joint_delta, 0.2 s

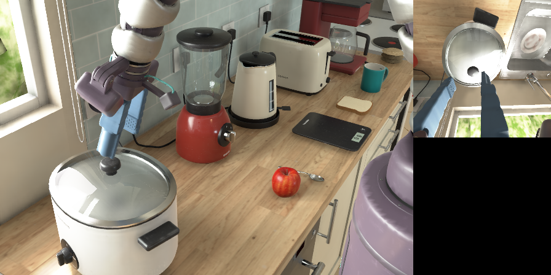R joints -17 9 -2 26 1 9 5, 582 173 292, 33 7 -94, -22 98 0, 74. Torso joints 416. Camera 19 685 761, 47 -72 -52, -83 -55 1

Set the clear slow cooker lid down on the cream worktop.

R503505503499495497493492
